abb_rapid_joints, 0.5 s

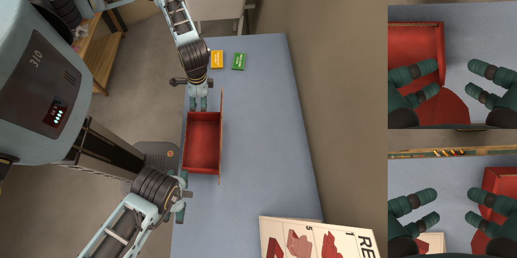R joints 108 53 -125 124 87 -67 -21, 383 -194 131, 0 0 -100, 2 100 0, 34, tips 19 -25 109, 19 25 110, -19 25 110, -19 -25 109. L joints 81 44 -96 110 79 -81 -24, 430 138 118, 1 0 -100, 3 100 0, 34, tips 19 25 109, 19 -25 109, -19 -25 110, -19 25 109. Torso joints 793. Base. Camera 495 -213 682, -13 38 -91, 99 6 -12
T_ROB_R: MoveAbsJ [108.2,53.5,-125.4,124.3,87.1,-66.9,-20.7], vmax, fine, tool0;
T_ROB_R: g_MoveTo 33.9;
T_ROB_R: Set_thumb [18.6,-25.1,109.3];
T_ROB_R: Set_index [18.6,25.0,110.0];
T_ROB_R: Set_middle [-18.6,24.8,109.9];
T_ROB_R: Set_ring [-18.6,-25.0,109.3];
T_ROB_L: MoveAbsJ [80.6,43.6,-95.8,109.8,78.9,-80.6,-24.2], vmax, fine, tool0;
T_ROB_L: g_MoveTo 33.5;
T_ROB_L: Set_thumb [18.5,25.1,109.3];
T_ROB_L: Set_index [18.6,-24.7,109.5];
T_ROB_L: Set_middle [-18.6,-25.2,109.7];
T_ROB_L: Set_ring [-18.6,25.0,109.2];
Set_torso [793.0];
Set_base [0.0,0.0,0.0];

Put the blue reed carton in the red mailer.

T_ROB_R: MoveAbsJ [108.2,53.4,-125.5,124.2,87.0,-66.9,-20.7], vmax, fine, tool0;
T_ROB_R: g_MoveTo 34.4;
T_ROB_R: Set_thumb [18.5,-25.2,109.4];
T_ROB_R: Set_index [18.6,24.9,110.2];
T_ROB_R: Set_middle [-18.6,25.2,110.4];
T_ROB_R: Set_ring [-18.6,-25.0,109.4];
T_ROB_L: MoveAbsJ [80.6,43.6,-95.8,109.9,78.9,-80.6,-24.1], vmax, fine, tool0;
T_ROB_L: g_MoveTo 103.5;
T_ROB_L: Set_thumb [18.6,64.6,131.6];
T_ROB_L: Set_index [18.6,-61.5,131.8];
T_ROB_L: Set_middle [-18.6,-62.0,132.0];
T_ROB_L: Set_ring [-18.6,61.8,131.5];
Set_base [0.1,0.1,0.0];
